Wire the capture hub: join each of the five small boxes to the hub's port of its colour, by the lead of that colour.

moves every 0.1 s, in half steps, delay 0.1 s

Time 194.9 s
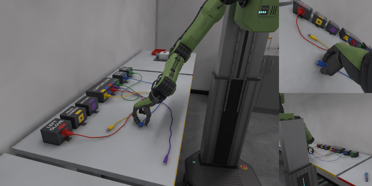C524 R499619446499600497416501555029t515525625i524568626m507569625r490540566e550551500

Ri500501500
Rt500505500i500495500m500496500
Rt500506500i500494500m500495500
hold
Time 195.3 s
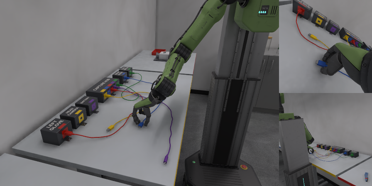C524 R499619446499600497416501555025t515527625i524567626m507567625r490540566e550551500

Rt500505500i500494500m500495500
Rt500505500i500494500m500495500
Rt500505500i500494500m500495500
Rt500500499i500498499m500495500
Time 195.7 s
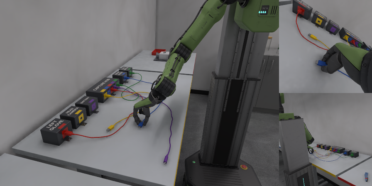C524 R499619446499600497416501555013t515533625i524561626m507561625r490540566e550551500

Rt500500499m500495500
Rt501506498i499495498m500499499
Rt501515496i499492498m499498498r500500498
Rt502522493i498489497m499495497r500500497
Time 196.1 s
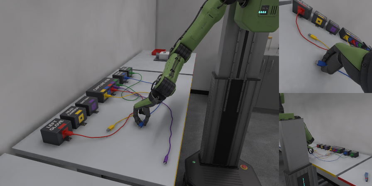C524 R499619446499600497416501555012t515532624i524559625m507558625r490540566e550551500

Rt502523492i498488496m499492496
Rr500500497
Rr500500497
hold
Rr500500497
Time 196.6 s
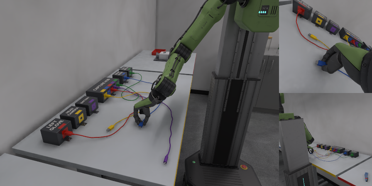C524 R499619446499600497416501555009t514535624i525559626m506559624r490540562e550551500

hold
R500500500r500501497
R500484498502502502500
R498470500504504502500
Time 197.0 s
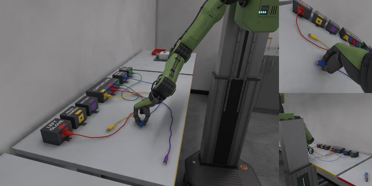C524 R500619446499600497416501555009t514535624i525559626m506559625r490541558e550551500

R496468500506514503500r500501498
R498478500508524499500
R500490502511532495500
R500496502511534495500r500501499
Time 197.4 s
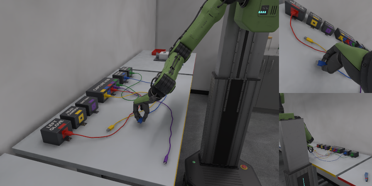C524 R499613447499600502424498565009t514535624i525559626m506559625r490542556e549550497

R500496502511536495500
R504494504511536493500
R508492505513536493500
R508492505513536493500
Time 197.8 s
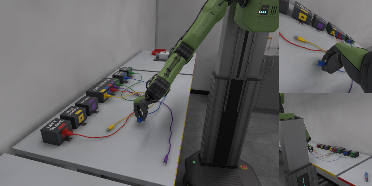C524 R500613447505599509443495582009t514535624i525559626m506559625r490543555e549548485

R510490505513536495500
R511486507513536495500
R513484507515536496500
R515482508515536496500
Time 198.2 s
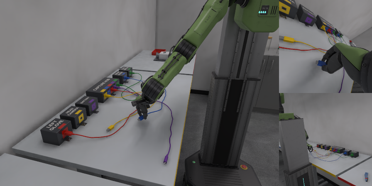C524 R502610449512598516465489593009t514535624i525559626m506559625r490543555e549543474

R519480508514536498500
R519478508514534498500
R519480508512528497500
R515484506510520497500
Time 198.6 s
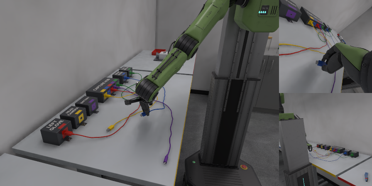C524 R506606450519596522489480597009t514535624i525559626m506559625r490543555e547535463

R510490503506510499500
hold
hold
hold
B501500497
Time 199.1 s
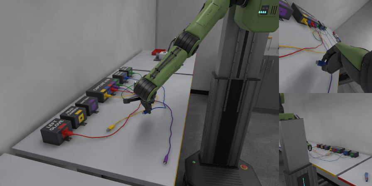C524 R507605451521595524495477597009t514535624i525559626m506559625r490543555e547532460

B506500489
B513500477
R498500500 B520499465
R496502498500502500500 B526499454
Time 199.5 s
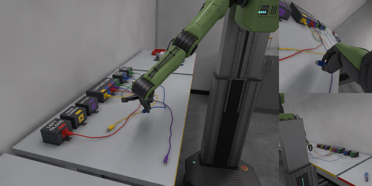C524 R505604453522595523498477597009t514535624i525559626m506559625r490543555e545532461

R498502500 B531499445
B536498437
R500500502 B540497428
B543497423
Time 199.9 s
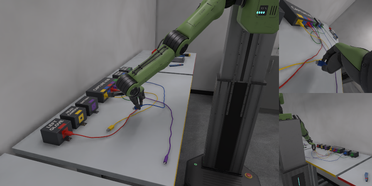C524 R495605463525595519514477596009t514535624i525559626m506559625r490543555e535531464

B545497422
B546497420
B545497419
B544497421
